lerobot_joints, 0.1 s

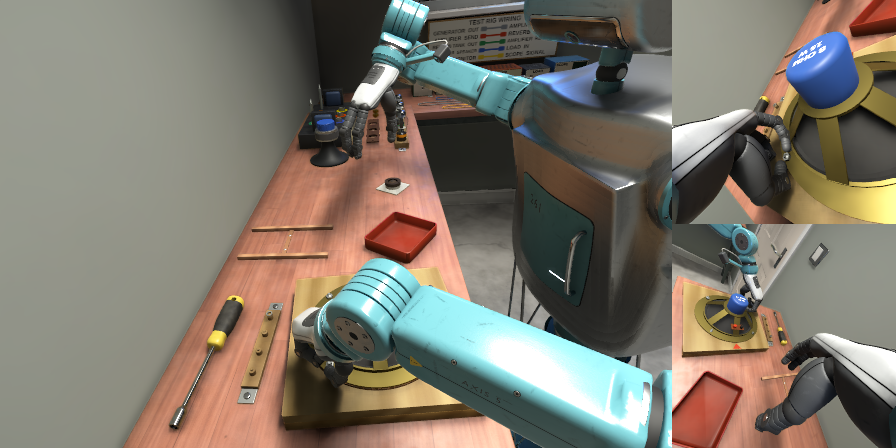R joints 123 50 -71 123 94 -83 43, 459 -136 1063, 0 0 -100, 83 56 0, 81, tips 15 -1 124, 21 94 126, 4 95 126. L joints 102 53 -86 96 93 -55 -8, 595 207 877, 0 0 -100, -65 76 0, 0, tips 9 -37 106, 27 -56 107, 7 -44 76. Torso joints 176. Base. Camera 575 529 1310, -3 -85 -53, -99 10 -10
{"right_j1.pos": 123.4, "right_j2.pos": 50.2, "right_j3.pos": -71.3, "right_j4.pos": 122.7, "right_j5.pos": 93.8, "right_j6.pos": -83.1, "right_j7.pos": 42.7, "right_grip.pos": 84, "right_thumb_x.pos": 14.6, "right_thumb_y.pos": -1.3, "right_thumb_z.pos": 124.2, "right_index_x.pos": 21.0, "right_index_y.pos": 94.2, "right_index_z.pos": 125.5, "right_middle_x.pos": 4.3, "right_middle_y.pos": 94.8, "right_middle_z.pos": 125.5, "left_j1.pos": 101.8, "left_j2.pos": 52.8, "left_j3.pos": -86.0, "left_j4.pos": 95.7, "left_j5.pos": 93.4, "left_j6.pos": -55.3, "left_j7.pos": -8.3, "left_grip.pos": 0, "left_thumb_x.pos": 8.6, "left_thumb_y.pos": -36.5, "left_thumb_z.pos": 105.8, "left_index_x.pos": 27.0, "left_index_y.pos": -55.8, "left_index_z.pos": 107.2, "left_middle_x.pos": 6.8, "left_middle_y.pos": -44.3, "left_middle_z.pos": 75.8, "t1.pos": 175.7, "forward.pos": 0.0, "left.pos": 0.0, "turn_left.pos": 0.0}

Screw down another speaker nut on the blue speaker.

{"right_j1.pos": 123.4, "right_j2.pos": 50.2, "right_j3.pos": -71.3, "right_j4.pos": 122.6, "right_j5.pos": 93.8, "right_j6.pos": -83.1, "right_j7.pos": 42.7, "right_grip.pos": 84, "right_thumb_x.pos": 14.7, "right_thumb_y.pos": -1.6, "right_thumb_z.pos": 124.3, "right_index_x.pos": 21.0, "right_index_y.pos": 94.6, "right_index_z.pos": 125.6, "right_middle_x.pos": 4.4, "right_middle_y.pos": 95.6, "right_middle_z.pos": 125.5, "left_j1.pos": 101.8, "left_j2.pos": 52.8, "left_j3.pos": -86.0, "left_j4.pos": 95.8, "left_j5.pos": 93.4, "left_j6.pos": -55.3, "left_j7.pos": -8.3, "left_grip.pos": 4, "left_thumb_x.pos": 12.6, "left_thumb_y.pos": -33.5, "left_thumb_z.pos": 105.8, "left_index_x.pos": 24.0, "left_index_y.pos": -61.8, "left_index_z.pos": 108.2, "left_middle_x.pos": 6.7, "left_middle_y.pos": -44.3, "left_middle_z.pos": 75.1, "t1.pos": 175.6, "forward.pos": 0.0, "left.pos": 0.0, "turn_left.pos": 0.0}
